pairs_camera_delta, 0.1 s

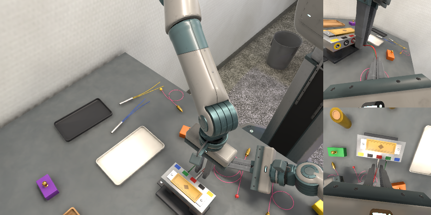R 122 190 769, -1 64 77, -73 -53 43, 17. L 180 169 827, -83 -8 55, 24 -95 21, 0. Base. Camera 797, 0 -63 -77

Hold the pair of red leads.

R: position x=+10 y=-9 z=+7 rotation rx=+0.1 ry=+0.1 rz=+0.0 | L: position x=+0 y=+0 z=+0 | base forward=+0 left=+0 turn_left=+0.0
